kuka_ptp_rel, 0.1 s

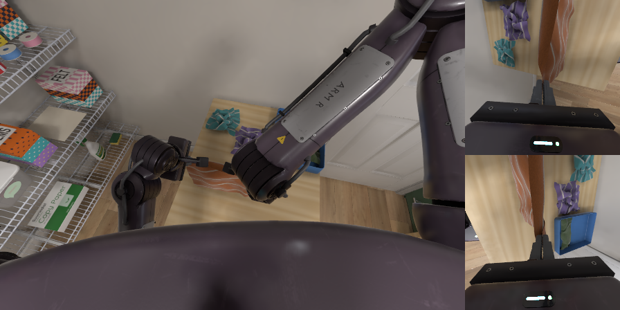R joints 111 8 -124 137 -73 -23 142, 331 -100 1031, 41 -11 -91, 87 -25 42, 2. L joints -19 -5 -7 136 -29 -93 -75, 397 127 1031, 40 -12 -91, -87 26 -42, 3. Torso joints 862. Base. Camera 119 -2 1555, 49 -2 -87, -4 -100 0

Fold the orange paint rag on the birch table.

R: PTP_REL {A1 -0.69, A2 0.24, A3 -0.94, A4 -0.88, A5 0.68, A6 -0.96, A7 -1.13}
R: GRIP(0.0)
L: PTP_REL {A1 0.33, A2 0.66, A3 -0.18, A4 -0.93, A5 0.03, A6 0.77, A7 0.60}
L: GRIP(0.0)
